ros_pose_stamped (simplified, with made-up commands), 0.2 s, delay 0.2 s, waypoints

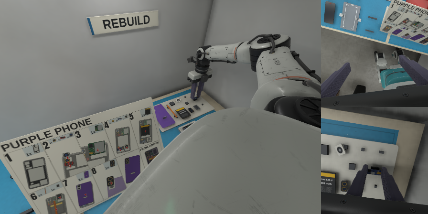R 360 -694 40, 0 0 -100, -39 -92 0, 35. L 329 176 509, 0 0 -100, 0 -100 0, 128. Base. Head -51 44. Camera 122 -64 563, 45 -56 -69, -78 -63 0
right_pose: {position: {x: 0.3604, y: -0.6939, z: 0.0397}, orientation: {x: 0.980, y: -0.201, z: -0.001, w: 0.001}}
right_gripper: {position: 0.0354}
left_pose: {position: {x: 0.3289, y: 0.1763, z: 0.5092}, orientation: {x: -1.000, y: 0.000, z: 0.001, w: 0.001}}
left_gripper: {position: 0.1280}
base: {forward: 0.0000, left: 0.0000, turn_left: 0.000}
head: {pan: -0.891, tilt: 0.768}

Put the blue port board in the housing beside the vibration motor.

right_pose: {position: {x: 0.3071, y: -0.6210, z: 0.0597}, orientation: {x: 0.980, y: -0.201, z: -0.002, w: 0.000}}
right_gripper: {position: 0.0330}
left_pose: {position: {x: 0.3284, y: 0.1762, z: 0.5095}, orientation: {x: -1.000, y: 0.000, z: 0.000, w: 0.000}}
base: {forward: -0.0003, left: 0.0000, turn_left: 0.000}
head: {pan: -0.882, tilt: 0.765}
